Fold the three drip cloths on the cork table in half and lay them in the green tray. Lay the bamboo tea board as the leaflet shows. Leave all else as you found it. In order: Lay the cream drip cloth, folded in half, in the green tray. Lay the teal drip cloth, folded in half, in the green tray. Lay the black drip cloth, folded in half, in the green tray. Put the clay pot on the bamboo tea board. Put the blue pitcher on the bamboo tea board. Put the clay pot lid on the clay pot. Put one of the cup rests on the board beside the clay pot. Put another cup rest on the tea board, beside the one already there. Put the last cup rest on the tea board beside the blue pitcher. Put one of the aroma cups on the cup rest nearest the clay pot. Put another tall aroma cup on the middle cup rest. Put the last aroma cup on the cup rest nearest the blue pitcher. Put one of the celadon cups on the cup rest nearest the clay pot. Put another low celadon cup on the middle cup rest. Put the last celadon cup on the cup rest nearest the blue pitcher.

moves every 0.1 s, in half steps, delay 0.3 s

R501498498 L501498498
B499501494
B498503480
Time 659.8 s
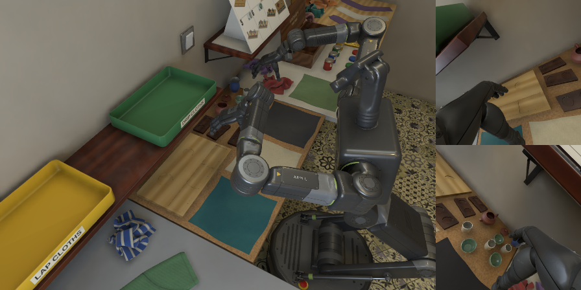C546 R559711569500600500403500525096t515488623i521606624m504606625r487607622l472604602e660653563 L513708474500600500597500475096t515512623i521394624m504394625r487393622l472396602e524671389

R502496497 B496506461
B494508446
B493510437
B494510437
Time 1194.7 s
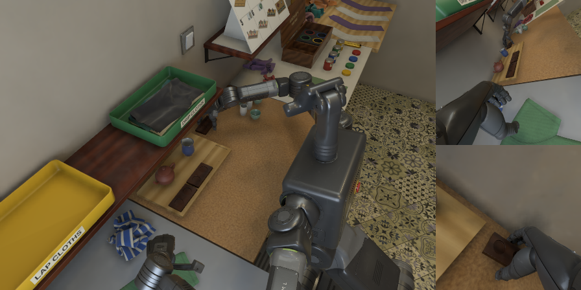C546 R489753532499600501412499548070t515509627i521592627m504597626r487600622l472600605e590698533 L466726356499599510508510401046t515484624i521423625m504422625r487422622l472420609e526673279

Ri500496500
Rt500500499i500499499r500498500l501498501
Rt500503499i500497499m500497500
Rt500499499i500499499r500495500l500496502
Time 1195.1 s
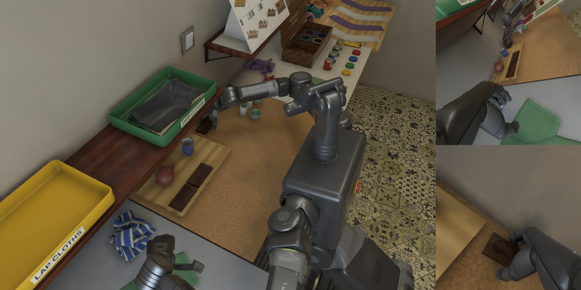C546 R489753532499600501412499548066t515511626i521590627m504596626r487597622l472598606e590698534 L466726356499599510508510401046t515484624i521423625m504422625r487422622l472420609e526673279

R503498500t500504499i500496499m500494499l500497501
Rt500487499i500505499m500499500
Rm500501500
hold
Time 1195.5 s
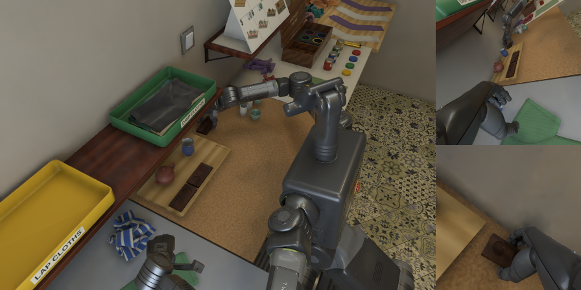C546 R489753532499600501412499548060t515515625i521587626m504592626r487595622l472596607e590698534 L466726356499599510508510401046t515484624i521423625m504422625r487422622l472420609e526673279

hold
Rt500501500i500498500m500498500r500498500l499501500
Rt500505500i500497500m500499500
Rt500502500i500498500m500498500
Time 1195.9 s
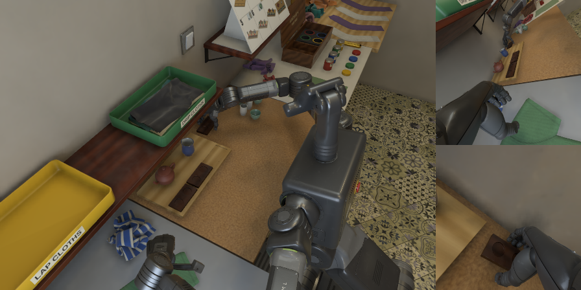C546 R490753532499600501412498548073t515503625i521592625m504592625r488592622l473590609e590698534 L466726356499599510508510401046t515484624i521423625m504422625r487422622l472420609e526673279

Rt500505500i500497500
Rt500501500m500497500r500497500l500499500
Rt500503500m500499500
Rt500507500i500496500m500497500r500495500l500497500
Rt500502500i500497500m500496500
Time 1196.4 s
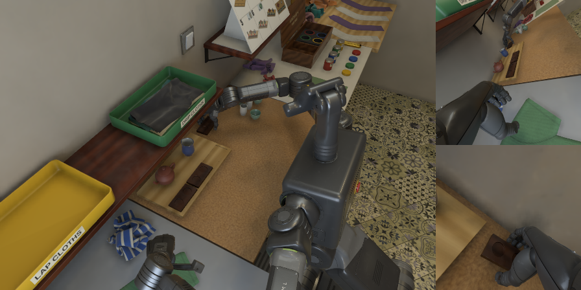C546 R490753532499600501412498548067t515507625i521588625m504590625r488590622l472591609e590698534 L466726356499599510508510401046t515484624i521423625m504422625r487422622l472420609e526673279

Rt500505500i500496500m500498500
Rt500498500i500499500m500498500
Rt500501500i500498500m500497500r500497500l500497500
Rt500502500m500499500
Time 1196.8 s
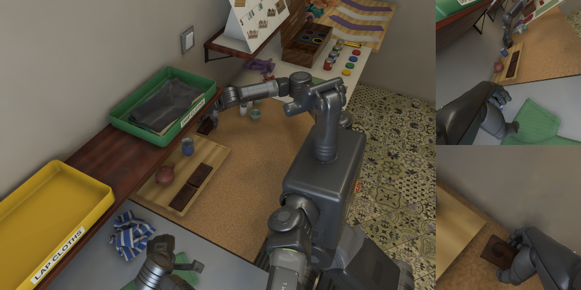C546 R490753532499600501412498548059t515511625i521585625m504586626r488586622l472587609e590698534 L466726356499599510508510401046t515484624i521423625m504422625r487422622l472420609e526673279

Rt500508499i500496500m500498499r500496500l500496500
Rt500513499i500493500m500497500r500497500
R503498500t501517497i500491499m500495499l500496500
Rt501516498i500491499
Rt500517497i500489499m500494499r500497500l500496500
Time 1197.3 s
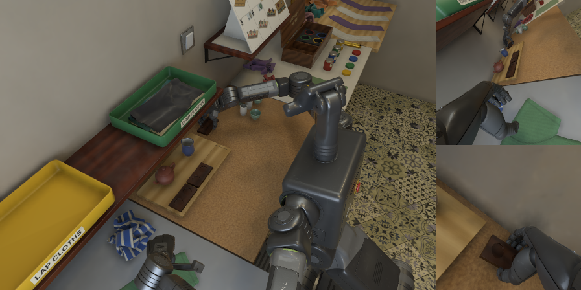C546 R490753532499600501412498548054t516514624i521582625m504583625r488583622l472583609e590698534 L466726356499599510508510401046t515484624i521423625m504422625r487422622l472420609e526673279

hold
hold
hold
hold
hold
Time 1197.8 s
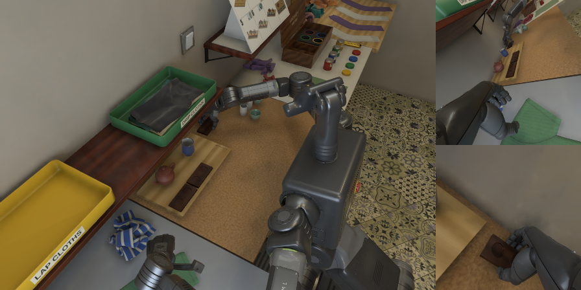C546 R490753532499600501412498548051t516515624i521581625m504582625r487582622l472578609e590698534 L466726356499599510508510401046t515484624i521423625m504422625r487422622l472420609e526673279

R504484498e502488501
R506472495e503482502
R511464488
R517470478500502500500
R522474464
R526480449500502500500
R526486439
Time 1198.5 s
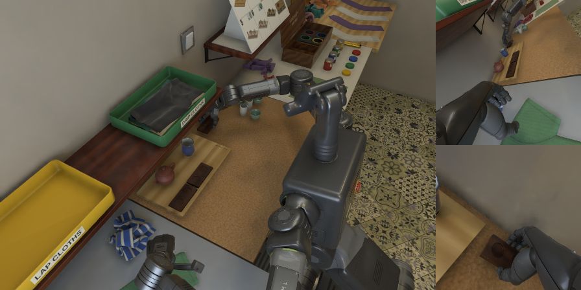C546 R491749531499600501412498548051t516515624i521581625m504582625r487582622l472578609e591695534 L466726356499599510508510401046t515484624i521423625m504422625r487422622l472420609e526673279

R524490435
R522496437
R520498440
R517498440498502499500
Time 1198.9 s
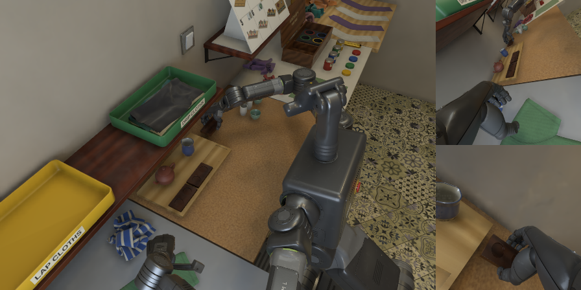C546 R495745522498600501413498549051t516515624i521581625m504582625r487582622l472578609e593694534 L466726356499599510508510401046t515484624i521423625m504422625r487422622l472420609e526673279

R514498438e480498497
R512500437
R511500438
R508500439
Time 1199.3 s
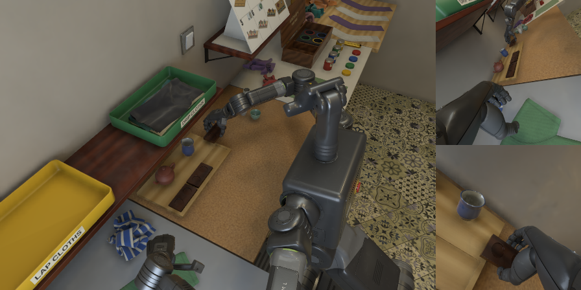C546 R499745510498600501413498550051t516515624i521581625m504582625r487582622l472578609e592695534 L466726356499599510508510401046t515484624i521423625m504422625r487422622l472420609e526673279

R506500439
R500500440
R496502442
R494504448
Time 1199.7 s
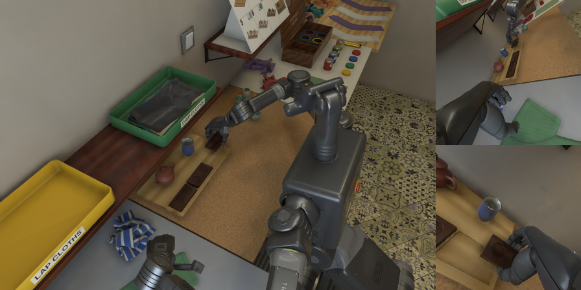C546 R501745498499600501414499550051t516515624i521581625m504582625r487582622l472578609e587696533 L466726356499599510508510401046t515484624i521423625m504422625r487422622l472420609e526673279

R492506457e461502486
R494506468
R495502476
R498500489
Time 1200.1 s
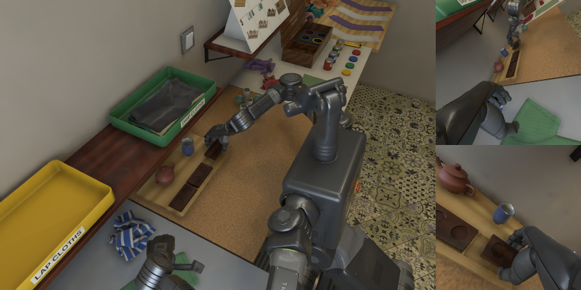C546 R500746486499600501413499550051t516515624i521581625m504582625r487582622l472578609e578698530 L466726356499599510508510401046t515484624i521423625m504422625r487422622l472420609e526673279

hold
hold
hold
R503502500
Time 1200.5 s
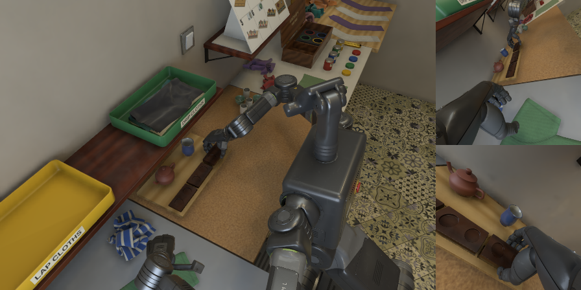C546 R498747481499600501413499550051t516515624i521581625m504582625r487582622l472578609e573698528 L466726356499599510508510401046t515484624i521423625m504422625r487422622l472420609e526673279

R501504498500498500500
R502506497
R501504498
hold
hold
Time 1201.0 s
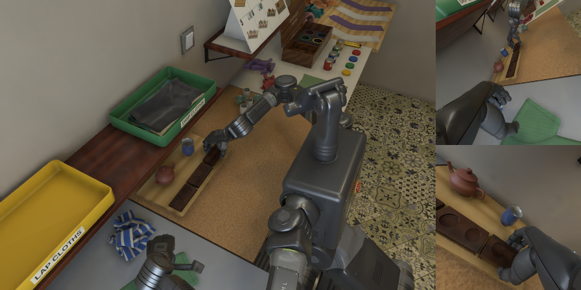C546 R498748481499600500413499550051t516515624i521581625m504582625r487582622l472578609e573698528 L466726356499599510508510401046t515484624i521423625m504422625r487422622l472420609e526673279

hold
hold
Rt499517497r501497499
hold
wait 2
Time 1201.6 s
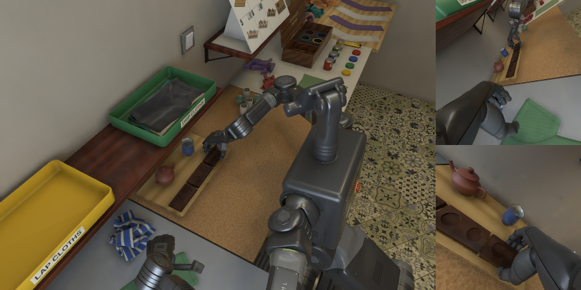C546 R498748480499600501413499549051t516515624i521581625m504582625r487582622l472578609e573699528 L466726356499599510508510401046t515484624i521423625m504422625r487422622l472420609e526673279

hold
R503498502
R502502504
R503504502
hold
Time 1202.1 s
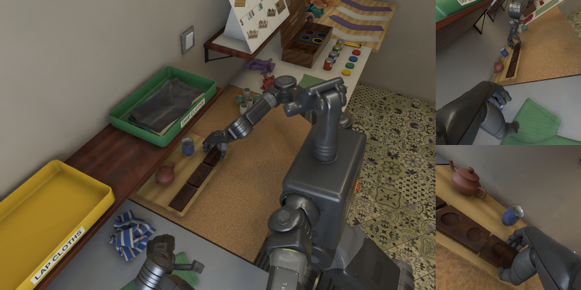C546 R498748480499600501413499549051t515515624i521581625m504582625r488582621l472578609e573699528 L466726356499599510508510401046t515484624i521423625m504422625r487422622l472420609e526673279

hold
hold
hold
hold
Rt500508500i500495500m500498500r500499500
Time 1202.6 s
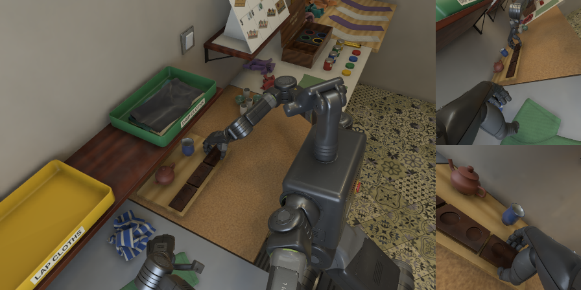C546 R499749481499600500413499549051t515515624i521581625m504582625r488582621l472578609e574699528 L466726356499599510508510401046t515484624i521423625m504422625r487422622l472420609e526673279

Rt500499500i500499500m500499500r500499500
Ri500501500m500501500r500501500l500501500
Rt500499500i500502500m500502500r500502500l500502500
Rt500499500i500502500m500502500r500503500l500503500
hold
Rt500496500i500503500m500503500r500503500l500504500
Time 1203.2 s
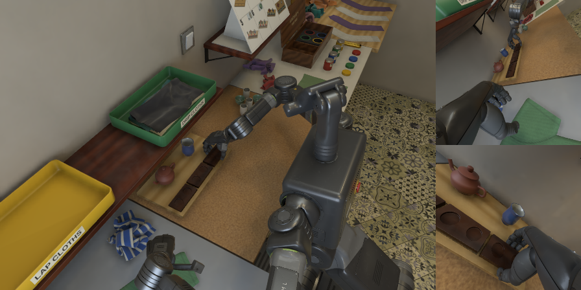C546 R499749481499600500413499549054t515513624i521582625m504583625r488582621l472579609e574699528 L466726356499599510508510401046t515484624i521423625m504422625r487422622l472420609e526673279

Rt500495500m500502500r500501500
Rt500495500i500501500m500501500
R502498501t500496500
Rt500495500i500501500m500501500r500502500l500505500
Rt500498500l501505500
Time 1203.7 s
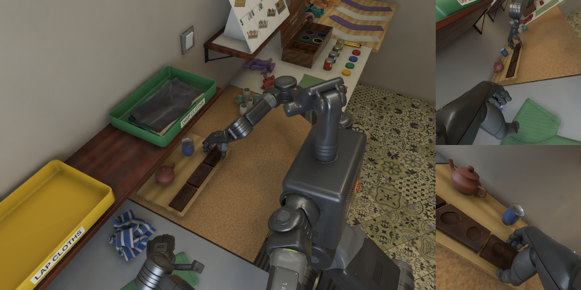C546 R499749481499600500413499549060t515511624i521586625m504586625r488586621l472583609e574699528 L466726356499599510508510401046t515484624i521423625m504422625r487422622l472420609e526673279

Rl501502500
Rl501500500
Rl500501500
hold
hold
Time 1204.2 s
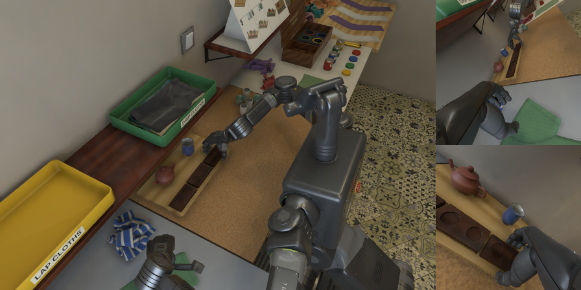C546 R499749481499600501413499549065t515506624i521587625m504587625r488588621l473590609e574699528 L466726356499599510508510401046t515484624i521423625m504422625r487422622l472420609e526673279

R503484502
R505468506t500501500r500499500l500499500
R510460517502496501500
R517464530502492501500l500499500
R525470546502490501500t500506500i500498500m500499500
R534476558499488502500t500502500m500498500r499498500l500499500
R538482569500488503500t500505500i500498500e590482523
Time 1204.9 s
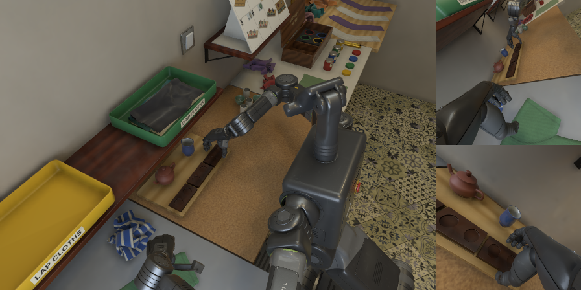C546 R499745482499600501413499549065t515507624i521587625m504587625r488587621l473589609e575697529 L466726356499599510508510401046t515484624i521423625m504422625r487422622l472420609e526673279

R540486573500488503500t500499500i500498500m500498500l500499500e596480519
R538488569500488503500i500499500l500499500
R535492566500486500500t500499500i500498500m500498500r500498500l500498500
R532492564500484500500i500499500l500499500
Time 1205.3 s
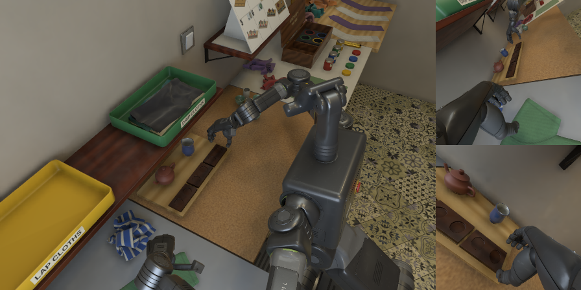C546 R505740493498600501409497542060t515510624i521585625m504585625r487586621l473587609e589694534 L466726356499599510508510401046t515484624i521423625m504422625r487422622l472420609e526673279

R531492566500484503500t500501500i500498500m500498500l500499500
R531492566500484503500t500505500i500498500
R532494567500484503500t500502500r500499500l500499500
R531494566500482503500t500505500i500498500m500498500
